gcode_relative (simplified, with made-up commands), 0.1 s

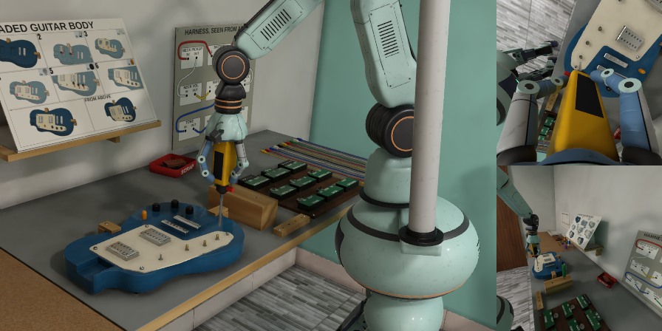R 347 149 163, -1 2 -100, 87 -50 -2, 39, tips 0 -25 145, 29 11 146, -23 15 146. Base. Camera 53 1299 626, 19 -92 -34, -97 -23 7

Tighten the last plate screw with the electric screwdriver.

G91 G1 X-4.4 Y-6.5 Z-0.4 A-0.1 B0.2 C-0.6 S24.2
